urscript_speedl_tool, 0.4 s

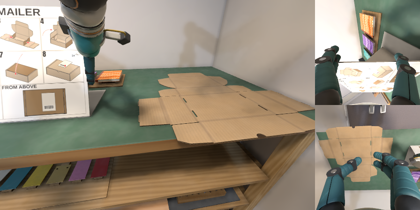R 132 -94 276, 0 100 0, -99 0 -16, 27, tips 0 -22 145, 12 22 146, -12 22 146. L -187 49 371, -42 47 77, 0 85 -52, 126, tips 0 75 145, 12 -74 147, -12 -74 147. Base. Head -9 30. Camera 1050, 0 50 87, 100 0 0

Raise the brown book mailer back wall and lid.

speedl(in_tool([0.000, 0.000, 0.000, 0.00, 0.00, 0.00]), a=5) # right
rq_move(199) # right
set_thumb([0.000, 0.000, 0.000]) # right
set_index([0.000, 0.000, 0.000]) # right
set_middle([0.000, 0.000, 0.000]) # right
speedl(in_tool([-0.140, 0.011, 0.045, 0.00, 0.00, 0.00]), a=5) # left
rq_move(0) # left
set_thumb([0.000, 0.000, 0.000]) # left
set_index([0.000, 0.000, 0.000]) # left
set_middle([0.000, 0.000, 0.000]) # left
set_base([0.000, 0.000, 0.000])
set_head([0.00, 0.00])
